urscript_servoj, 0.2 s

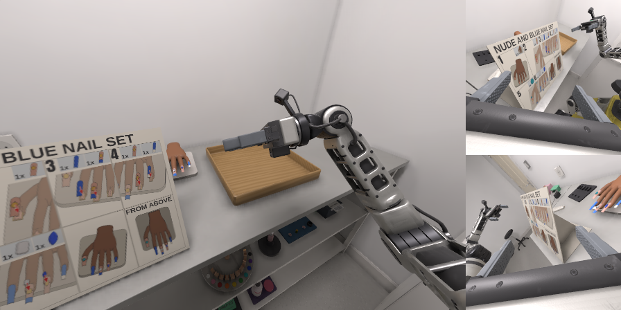R joints 44 39 -17 114 -72 69 0, 420 -78 243, 13 97 -22, 85 -22 -48, 110. L joints 77 131 -66 98 -13 86 -74, 231 467 283, 60 -71 -38, -77 -64 0, 110. Torso joints 314. Base. Head -12 30. Camera 128 -19 392, 85 -18 -50, -21 -98 0
servoj([0.7595, 0.6739, -0.2945, 1.9952, -1.2555, 1.2030, -0.0022]) # right
rq_move(0) # right
servoj([1.3461, 2.2899, -1.1529, 1.7160, -0.2311, 1.4956, -1.2985]) # left
rq_move(0) # left
set_torso([0.314])
set_base([0.000, 0.000, 0.0000])
set_head([-0.2083, 0.5236])

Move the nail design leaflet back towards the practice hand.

servoj([0.7431, 0.6946, -0.2734, 2.0215, -1.2540, 1.1887, 0.0217]) # right
set_base([0.000, 0.000, -0.0002])
